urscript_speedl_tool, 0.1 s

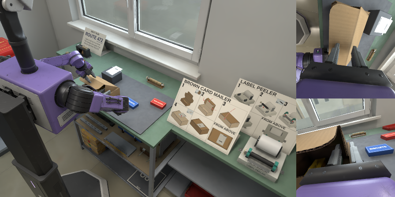R -268 923 1160, 65 -3 76, 76 3 -65, 29. L -368 843 1197, 26 91 31, 58 -41 71, 38. Base. Camera 1830, 1 65 76, 100 -1 0

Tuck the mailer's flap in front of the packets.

speedl(in_tool([-0.001, 0.009, -0.134, 0.04, -0.13, 0.01]), a=5) # right
rq_move(178) # right
speedl(in_tool([0.000, 0.000, 0.000, 0.00, 0.00, 0.00]), a=5) # left
rq_move(153) # left
set_base([0.000, 0.000, 0.00])
